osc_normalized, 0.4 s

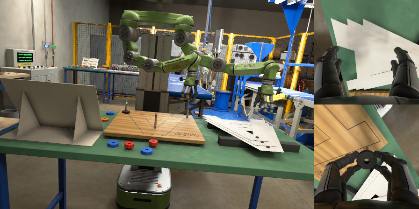R 321 254 160, 0 -1 -100, -75 66 -1, 32, tips 19 -24 146, 18 24 146, -18 25 146, -18 -23 145. L 376 711 153, 0 0 -100, 100 -2 0, 126, tips 18 74 147, 18 -74 147, -18 -74 147, -18 74 147. Base. Camera 1656 54 402, -98 0 -21, -2 100 8

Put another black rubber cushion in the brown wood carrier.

[0.000, 0.015, -0.102, 0.018, 0.000, 0.000, 0.73, 0.000, 0.000, 0.000, 0.000, 0.000, 0.000, 0.000, 0.000, 0.000, 0.000, 0.000, 0.000, 0.001, 0.002, -0.002, 0.000, 0.000, 0.000, -1.00, 0.000, 0.000, 0.000, 0.000, 0.000, 0.000, 0.000, 0.000, 0.000, 0.000, 0.000, 0.000, 0.000, 0.000, 0.000]
